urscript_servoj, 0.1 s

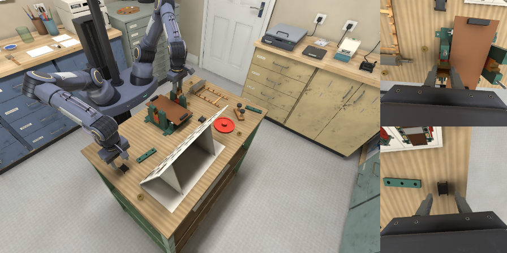R joints 43 45 50 73 -54 79 8, 541 -385 67, 0 0 -100, 4 -100 0, 52. L joints -17 29 10 90 -24 72 36, 460 82 156, 0 0 -100, 0 -100 0, 29. Torso joints 482. Base. Camera 1024 -538 777, -40 54 -74, 78 63 4
servoj([0.7487, 0.7916, 0.8676, 1.2722, -0.9498, 1.3825, 0.1373]) # right
rq_move(135) # right
servoj([-0.3006, 0.5060, 0.1711, 1.5770, -0.4193, 1.2516, 0.6272]) # left
rq_move(188) # left
set_torso([0.482])
set_base([0.000, 0.000, 0.0000])

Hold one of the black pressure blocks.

servoj([0.7478, 0.7894, 0.8681, 1.2745, -0.9484, 1.3831, 0.1396]) # right
servoj([-0.2987, 0.5053, 0.1706, 1.5756, -0.4192, 1.2527, 0.6243]) # left
rq_move(212) # left
